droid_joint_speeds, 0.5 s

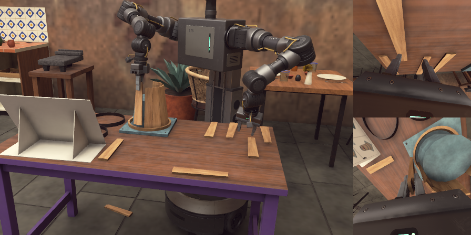R joints 109 2 -112 92 -65 13 67, 535 -19 983, 10 4 -99, -91 -39 -11, 13. L joints 91 77 -123 110 -67 17 -37, 275 455 828, -34 -33 -88, 41 -89 17, 54. Torso joints 739. Base. Camera 1495 1272 1380, -65 -69 -33, -73 68 2

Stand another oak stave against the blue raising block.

[0.00, 0.00, 0.00, 0.00, 0.00, 0.00, 0.01, 1.00, -0.06, 0.08, -0.01, -0.06, -0.03, -0.13, 0.30, 0.51, 0.000, 0.000, 0.000, 0.000]
